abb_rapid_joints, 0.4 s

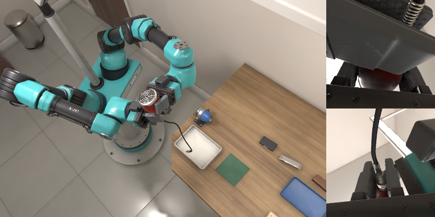R joints 3 7 105 159 43 -2, 647 -271 598, 94 8 35, -8 100 -2, 18. L joints -34 52 32 87 65 -93, 628 -277 663, -15 -93 33, 97 -8 21, 60. Camera 952 -580 1396, -33 36 -87, 89 42 -16
T_ROB_R: MoveAbsJ [3.3,7.3,105.4,158.8,42.6,-1.5], vmax, fine, tool0;
T_ROB_R: g_MoveTo 18.1;
T_ROB_L: MoveAbsJ [-34.1,52.2,32.1,87.0,64.6,-93.5], vmax, fine, tool0;
T_ROB_L: g_MoveTo 60.3;

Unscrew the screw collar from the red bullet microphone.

T_ROB_R: MoveAbsJ [3.2,7.2,105.0,158.8,42.1,-1.5], vmax, fine, tool0;
T_ROB_R: g_MoveTo 0.0;
T_ROB_L: MoveAbsJ [-34.1,52.3,32.2,87.3,64.6,-93.7], vmax, fine, tool0;
T_ROB_L: g_MoveTo 50.3;
